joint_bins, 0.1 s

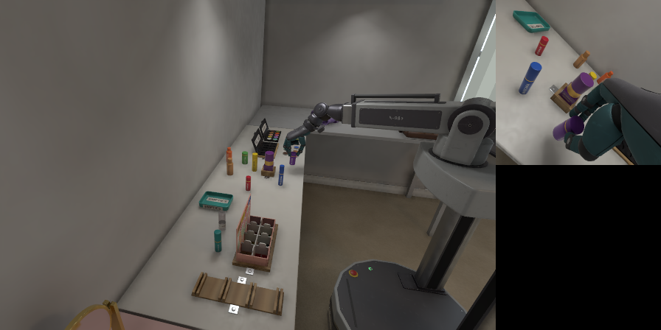R joints 33 81 23 27 -53 -49, 578 -243 890, 0 -1 -100, 100 9 0, 23, tips 15 26 122, 24 63 123, 6 65 123, -9 30 75, -18 31 67. Torso joints 671. Base. Camera 602 887 1391, 15 -88 -46, -98 -18 2

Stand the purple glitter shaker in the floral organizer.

121 134 126 122 126 140 22 128 128 128 128 128 128 128 128 128 128 128 128 128 128 128 128 128 128 128
